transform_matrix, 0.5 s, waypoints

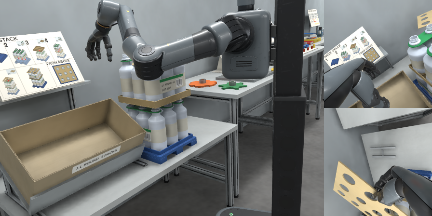R 547 -559 440, 91 41 5, 5 1 -100, 0, tips 17 40 123, 24 55 125, 6 55 124, -14 42 56. L 635 139 543, 2 -8 -100, -93 37 -5, 69, tips 17 -4 124, 27 -89 124, 6 -90 125, -16 -89 121. Base. Camera -71 1255 669, 36 -89 -28, -93 -35 -9
right matrix: 0.408 0.055 0.911 0.547 -0.913 0.006 0.409 -0.559 0.017 -0.998 0.052 0.440; gripper: 0.000; thumb: 0.017 0.040 0.123; index: 0.024 0.055 0.125; middle: 0.006 0.055 0.124; ring: -0.014 0.042 0.056
left matrix: -0.371 -0.928 0.019 0.635 -0.926 0.369 -0.078 0.139 0.066 -0.047 -0.997 0.543; gripper: 0.069; thumb: 0.017 -0.004 0.124; index: 0.027 -0.089 0.124; middle: 0.006 -0.090 0.125; ring: -0.016 -0.089 0.121
base: 0.000 0.000 0.000

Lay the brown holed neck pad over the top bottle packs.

right matrix: 0.646 0.070 0.760 0.553 -0.763 0.019 0.647 -0.501 0.031 -0.997 0.066 0.575; thumb: 0.021 0.068 0.110; index: 0.023 0.040 0.118; middle: 0.006 0.042 0.117; ring: -0.014 0.043 0.056
left matrix: -0.371 -0.928 0.020 0.635 -0.926 0.369 -0.078 0.139 0.065 -0.047 -0.997 0.543; index: 0.027 -0.090 0.124; middle: 0.006 -0.089 0.124
